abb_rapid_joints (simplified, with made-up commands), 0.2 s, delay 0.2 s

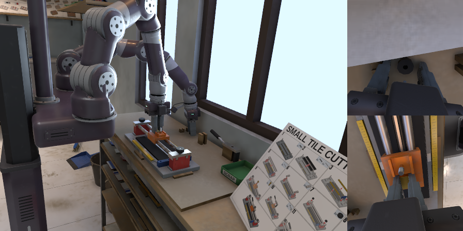R joints -26 16 36 109 -3 18 119, 346 -54 110, 2 -1 -100, -100 1 -2, 15. L joints -15 62 19 53 2 37 -8, 596 46 31, 13 -6 -99, -36 -93 0, 51. Torso joints 752. Base. Camera -117 -946 497, 49 82 -30, 86 -50 6
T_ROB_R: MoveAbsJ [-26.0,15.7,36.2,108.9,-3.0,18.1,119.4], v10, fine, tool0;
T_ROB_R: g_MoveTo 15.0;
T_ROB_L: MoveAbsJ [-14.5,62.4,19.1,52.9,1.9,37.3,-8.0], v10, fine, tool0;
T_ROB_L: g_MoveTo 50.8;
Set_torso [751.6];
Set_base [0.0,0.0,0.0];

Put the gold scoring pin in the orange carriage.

T_ROB_R: MoveAbsJ [-26.0,15.9,36.4,108.8,-3.0,17.9,119.5], v10, fine, tool0;
T_ROB_R: g_MoveTo 32.0;
T_ROB_L: MoveAbsJ [-14.5,62.3,19.1,53.0,1.9,37.3,-8.0], v10, fine, tool0;
Set_base [0.0,-0.1,0.0];
